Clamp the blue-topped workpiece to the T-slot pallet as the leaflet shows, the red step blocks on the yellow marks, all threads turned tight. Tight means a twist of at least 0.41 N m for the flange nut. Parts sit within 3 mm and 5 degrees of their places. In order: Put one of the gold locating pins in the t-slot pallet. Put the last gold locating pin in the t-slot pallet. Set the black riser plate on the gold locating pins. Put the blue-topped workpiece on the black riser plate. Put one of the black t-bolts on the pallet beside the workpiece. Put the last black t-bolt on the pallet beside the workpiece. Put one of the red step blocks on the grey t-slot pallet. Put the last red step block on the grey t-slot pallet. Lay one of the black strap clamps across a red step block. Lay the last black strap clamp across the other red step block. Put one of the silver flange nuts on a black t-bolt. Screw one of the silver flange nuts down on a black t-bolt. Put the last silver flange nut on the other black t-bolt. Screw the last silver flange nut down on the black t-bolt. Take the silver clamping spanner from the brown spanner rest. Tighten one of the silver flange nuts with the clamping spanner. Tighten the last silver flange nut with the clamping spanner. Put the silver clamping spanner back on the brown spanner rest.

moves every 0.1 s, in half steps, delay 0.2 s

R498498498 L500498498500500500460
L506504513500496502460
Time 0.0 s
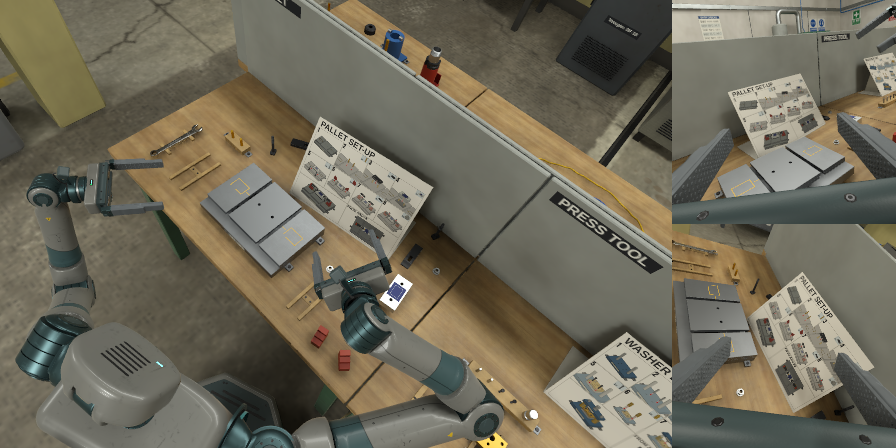C559 R524712365492550586589465528128e593727279 L407733414598507521521498402128e337803361

L515514538499492506460
L528526570497484512466
L536534597496476518500
L542540614493470523500e515474544
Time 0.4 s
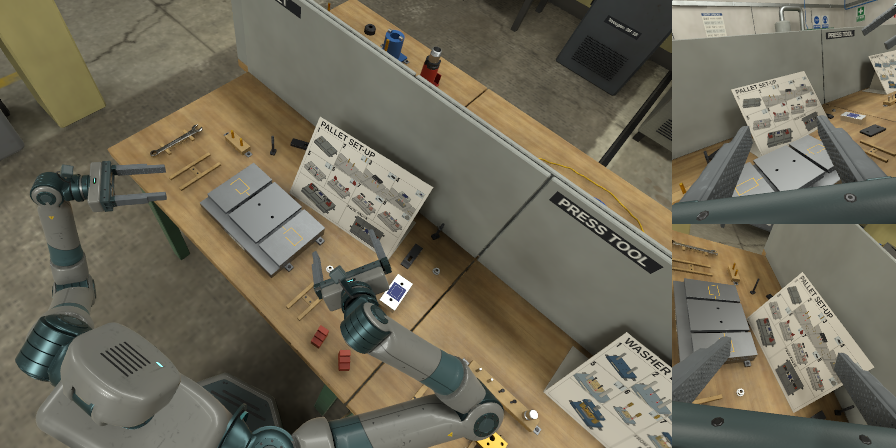C559 R524712365492550586589465528128e592727279 L409735419596510524525498403055e337802362

L544544620493466525500e520470549
L543546622489462527500e528468554
L543548622488460529500e531466556
L541548622486458529500e541462559
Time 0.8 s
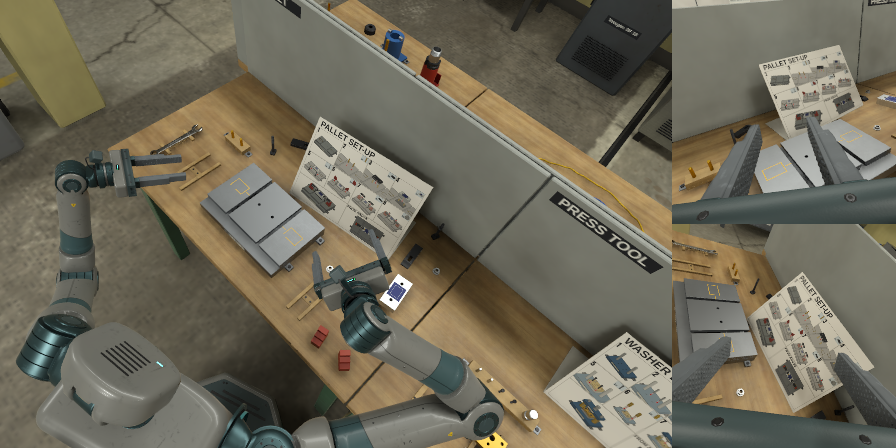C559 R524712365492550586590465528128e592727279 L416743439588524540542498409056e340798370

L539550622484458528500e551462563
L538552619483456526500e563460562
L538554618481456526500e573458563
L538554616479454526500e583456563
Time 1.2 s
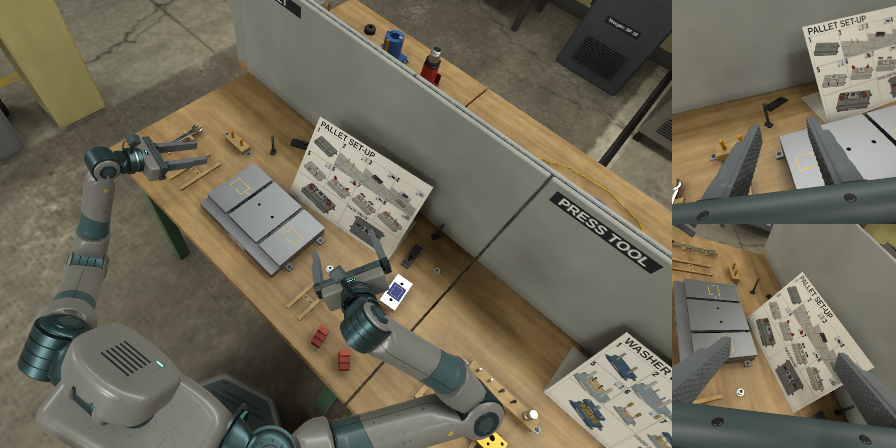C559 R524712365492550586590465528128e592727279 L424753463569544557564498423056e348791380

L536556613477454525500e591452562
L537560609475456523500e598450558
L535562607473456521500e596444554
L536566603473458519500e578430556
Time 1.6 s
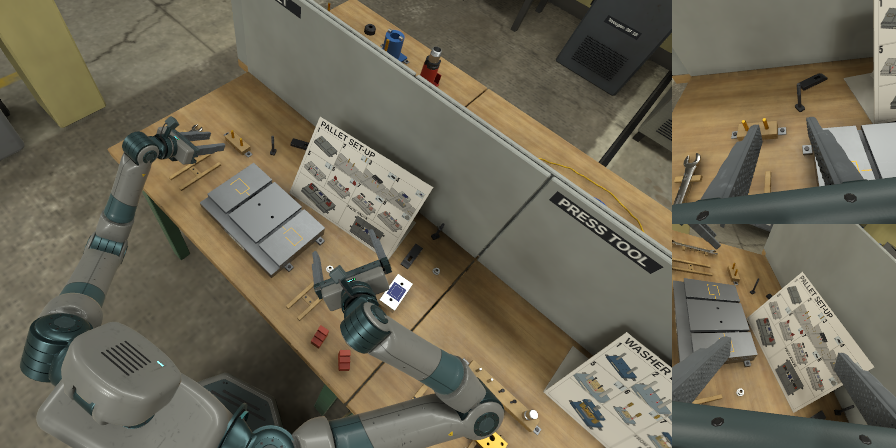C559 R524713365492550586590465528128e592727279 L431763482546561564581499442056e362784390

L536570601474458517500e560412556
L532574597476460513500e550402554
R498498498 L529578592476462511500e554398549
L525574578481470508500e557408541
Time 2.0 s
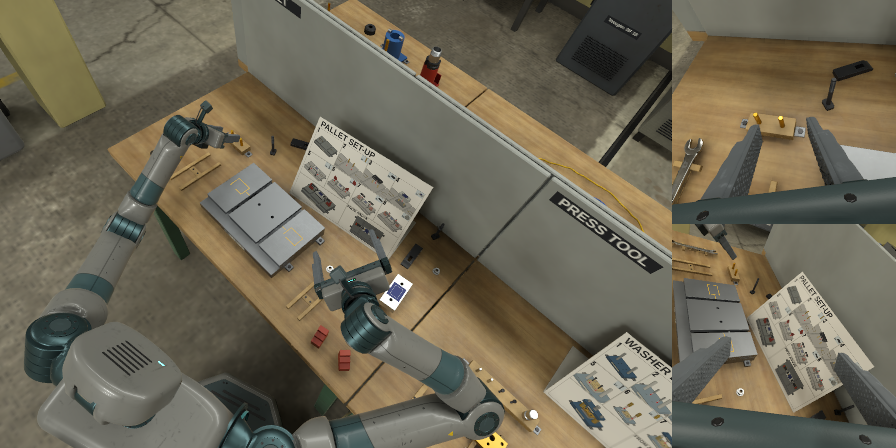C559 R524712365492550586590465528128e592727279 L437776500525575561593500463056e373770400

L519562561485476506500e557424529
L509542539492484503500e542450517
L504520519
hold
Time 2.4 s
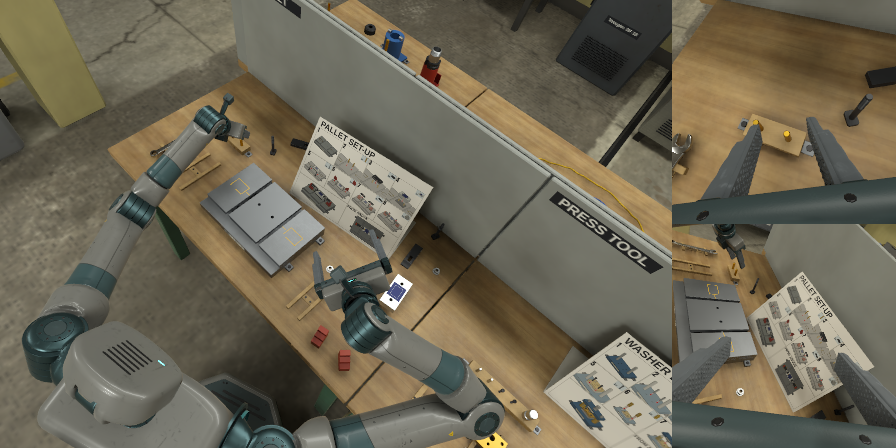C559 R524713365492550586590465528128e593727279 L441786510515581557597501475056e382757405

hold
hold
hold
hold
hold
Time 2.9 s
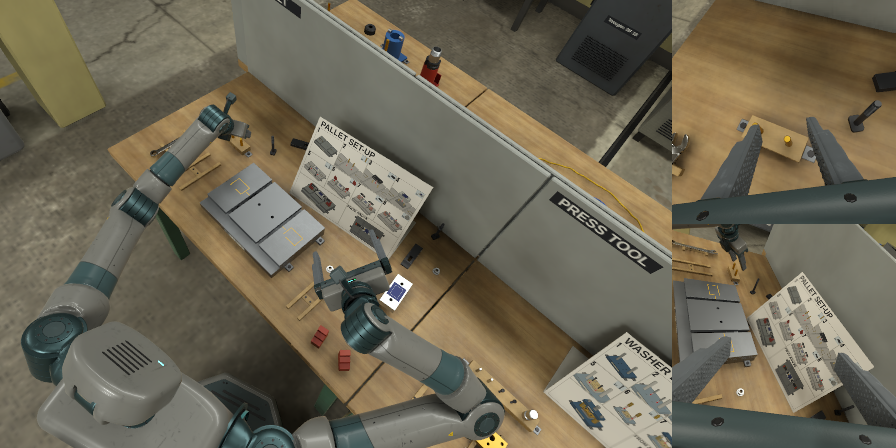C559 R524713365492550586590465528128e593727279 L441787511514581557597500476056e383756406

hold
L499496496
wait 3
L498512500500500500472e501492504
L500528502498502500500e498492502
L498540502e498498500
L500542500
